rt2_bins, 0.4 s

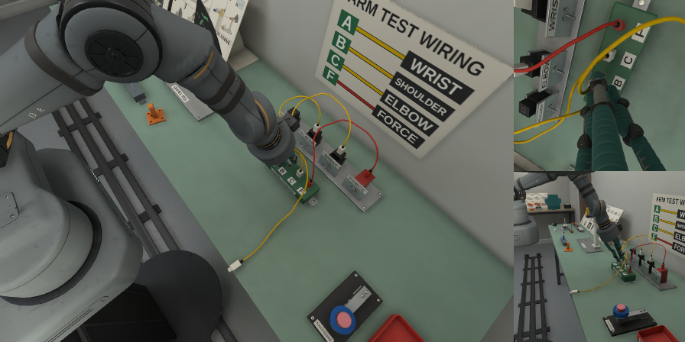R 559 -47 85, 44 -3 -90, -50 -84 -21, 19. Base. Camera 231 -270 706, 33 36 -87, 75 -67 1

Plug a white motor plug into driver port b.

0 128 128 128 128 128 128 235 128 128 128
